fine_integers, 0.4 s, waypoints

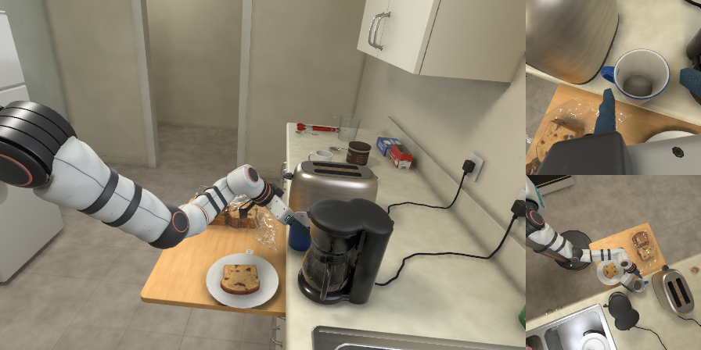R 488 -571 140, 37 -63 -68, -86 -51 0, 96. Camera -311 -512 667, 89 3 -45, 7 -100 7
48813,-57103,13967,22226,-12725,9691,9599

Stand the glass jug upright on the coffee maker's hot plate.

42396,-54229,15143,20679,-13359,9229,5694
